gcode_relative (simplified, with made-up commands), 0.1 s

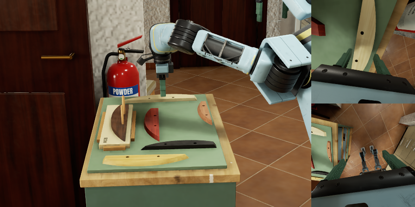R 431 21 333, 0 0 -100, 0 -100 0, 110. L 603 416 52, 3 -2 -100, 91 -42 4, 64. Base. Camera -1172 1282 737, 85 -40 -35, -44 -90 -3

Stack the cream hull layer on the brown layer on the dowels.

T2 G91 G1 X0.1 Y0.5 Z-6.4 A0.0 B-0.2 C0.2 S64.1
